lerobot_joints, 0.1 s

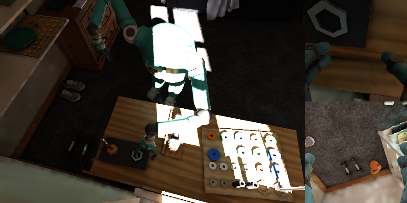R joints 86 147 -76 144 110 -67 -73, 225 -435 190, 0 -1 -100, 0 100 -1, 126, tips 0 -75 146, 12 74 147, -12 74 147. L joints 78 59 -49 92 52 -77 -21, 655 256 92, 47 6 -88, -32 94 -11, 78, tips 0 48 146, 12 -47 147, -12 -47 146. Torso joints 403. Base. Camera 775 450 1181, -37 -30 -88, -56 83 -4
{"right_j1.pos": 85.9, "right_j2.pos": 146.7, "right_j3.pos": -76.0, "right_j4.pos": 143.6, "right_j5.pos": 109.6, "right_j6.pos": -67.0, "right_j7.pos": -72.9, "right_grip.pos": 100, "right_thumb_x.pos": 0.0, "right_thumb_y.pos": -74.9, "right_thumb_z.pos": 145.6, "right_index_x.pos": 11.5, "right_index_y.pos": 73.7, "right_index_z.pos": 146.7, "right_middle_x.pos": -11.5, "right_middle_y.pos": 73.7, "right_middle_z.pos": 146.7, "left_j1.pos": 78.0, "left_j2.pos": 59.1, "left_j3.pos": -49.4, "left_j4.pos": 92.3, "left_j5.pos": 52.3, "left_j6.pos": -77.0, "left_j7.pos": -21.1, "left_grip.pos": 62, "left_thumb_x.pos": 0.0, "left_thumb_y.pos": 48.2, "left_thumb_z.pos": 145.6, "left_index_x.pos": 11.5, "left_index_y.pos": -46.8, "left_index_z.pos": 146.6, "left_middle_x.pos": -11.5, "left_middle_y.pos": -47.4, "left_middle_z.pos": 146.5, "t1.pos": 403.0, "forward.pos": 0.0, "left.pos": 0.0, "turn_left.pos": 0.0}

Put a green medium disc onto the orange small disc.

{"right_j1.pos": 85.9, "right_j2.pos": 146.7, "right_j3.pos": -75.9, "right_j4.pos": 143.6, "right_j5.pos": 109.6, "right_j6.pos": -67.1, "right_j7.pos": -72.9, "right_grip.pos": 100, "right_thumb_x.pos": 0.0, "right_thumb_y.pos": -74.9, "right_thumb_z.pos": 145.6, "right_index_x.pos": 11.5, "right_index_y.pos": 73.6, "right_index_z.pos": 146.8, "right_middle_x.pos": -11.5, "right_middle_y.pos": 73.6, "right_middle_z.pos": 146.8, "left_j1.pos": 74.6, "left_j2.pos": 64.0, "left_j3.pos": -47.3, "left_j4.pos": 93.3, "left_j5.pos": 53.2, "left_j6.pos": -77.0, "left_j7.pos": -18.8, "left_grip.pos": 62, "left_thumb_x.pos": 0.0, "left_thumb_y.pos": 48.5, "left_thumb_z.pos": 145.6, "left_index_x.pos": 11.5, "left_index_y.pos": -46.8, "left_index_z.pos": 146.5, "left_middle_x.pos": -11.5, "left_middle_y.pos": -47.4, "left_middle_z.pos": 146.5, "t1.pos": 402.9, "forward.pos": 0.0, "left.pos": 0.0, "turn_left.pos": 0.0}
